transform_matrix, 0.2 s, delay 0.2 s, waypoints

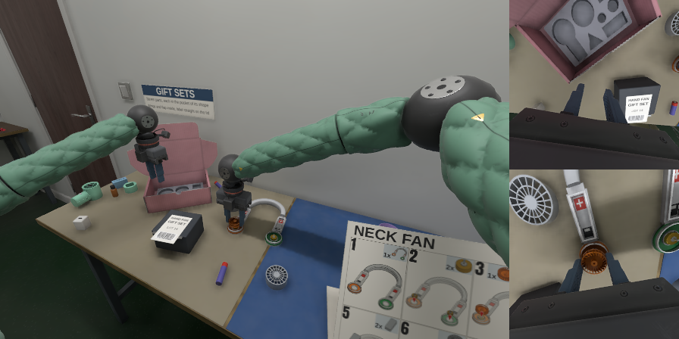R 665 334 39, 0 0 -100, 0 -100 0, 43. L 630 625 171, 0 0 -100, -17 -98 0, 36. Base. Camera 146 44 550, 82 34 -46, 38 -92 0
right matrix: 1.000 0.000 -0.001 0.665 0.000 -1.000 -0.001 0.334 -0.001 0.001 -1.000 0.039; gripper: 0.043
left matrix: 0.985 -0.174 0.004 0.630 -0.174 -0.985 0.000 0.625 0.003 -0.001 -1.000 0.171; gripper: 0.036
base: 0.000 0.000 0.000

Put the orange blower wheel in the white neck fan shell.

right matrix: 1.000 0.000 -0.001 0.665 0.000 -1.000 -0.001 0.334 -0.001 0.001 -1.000 0.031; gripper: 0.037
left matrix: 0.982 -0.187 -0.001 0.631 -0.187 -0.982 -0.001 0.625 -0.001 0.001 -1.000 0.170
